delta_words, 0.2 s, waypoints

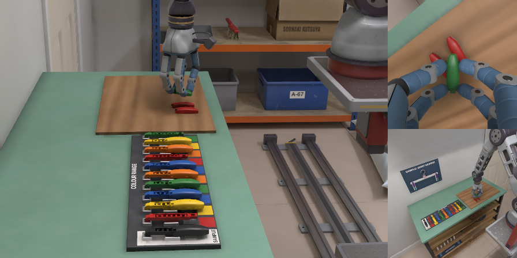R -24 445 1340, 0 100 1, -46 1 -89, 14, tips 19 -14 147, 18 16 146, -18 15 146, -18 -15 147. Base. Camera 511, 1 38 92, 100 -2 0

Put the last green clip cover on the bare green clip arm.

R left 3 near 60 tipnear 1 ccw 10 close 13t500504499i500494498m500495498r500505498 B500499500
